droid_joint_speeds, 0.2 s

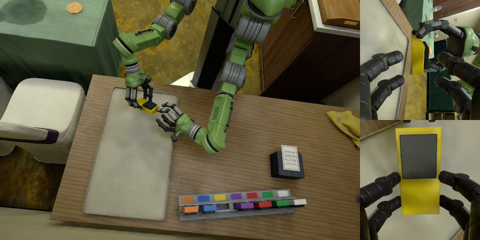R joints -22 4 65 53 70 -119 54, 546 118 130, 15 58 -80, 92 21 32, 46, tips 18 -31 146, 18 31 146, -18 31 146, -18 -31 146. L joints 35 -15 96 12 127 -136 120, 514 219 160, 31 -92 -25, -24 -33 91, 44, tips 18 30 146, 18 -30 146, -18 -30 146, -18 30 146. Torso joints 636. Base. Camera 731 505 981, -30 -24 -92, -80 60 10

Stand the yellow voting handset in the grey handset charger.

[0.00, 0.00, 0.00, 0.00, 0.00, 0.00, 0.00, 0.76, 0.000, 0.000, 0.000, 0.000, 0.000, 0.000, 0.000, 0.000, 0.000, 0.000, 0.000, 0.000, -0.01, -0.02, 0.01, 0.01, -0.01, 0.01, 0.00, 0.65, 0.000, 0.000, 0.000, 0.000, 0.000, 0.000, 0.000, 0.000, 0.000, 0.000, 0.000, 0.000, 0.000, 0.000, 0.000, 0.00]
